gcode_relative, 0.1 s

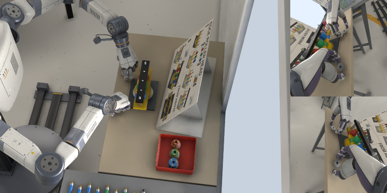R 530 21 19, 0 0 -100, 50 87 0, 44, tips 15 17 124, 23 76 125, 6 76 125, -10 40 66, -21 39 59. L 532 214 19, -1 0 -100, -50 87 0, 44, tips 15 -17 124, 24 -76 125, 6 -76 125, -10 -40 66, -21 -39 60. Base. Camera 798 -1005 1768, -8 53 -84, 99 13 -1

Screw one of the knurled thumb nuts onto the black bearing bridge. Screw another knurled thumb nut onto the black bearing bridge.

T1 G91 G1 X0.0 Y0.0 Z0.0 A0.0 B0.0 C0.0 S44.5
T2 G91 G1 X0.0 Y0.0 Z0.0 A0.0 B0.0 C0.0 S44.1
